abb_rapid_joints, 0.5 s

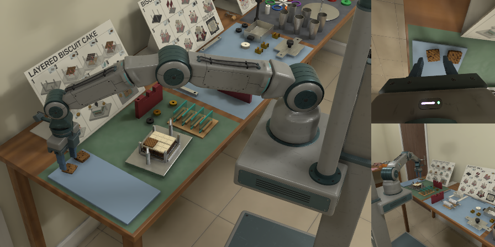R joints -29 71 -1 44 1 64 25, 676 343 851, 0 0 -100, 6 -100 0, 50. Torso joints 555. Base. Camera -145 1244 1982, 32 -70 -64, -91 -42 1
MoveAbsJ [-29.4,71.2,-1.1,44.5,1.3,64.1,25.3], vmax, fine, tool0;
g_MoveTo 50.1;
Set_torso [554.7];
Set_base [0.0,0.0,0.0];

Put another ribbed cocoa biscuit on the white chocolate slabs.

MoveAbsJ [-29.2,72.6,-0.7,44.1,0.9,63.1,23.5], vmax, fine, tool0;
Set_base [0.1,0.0,0.0];
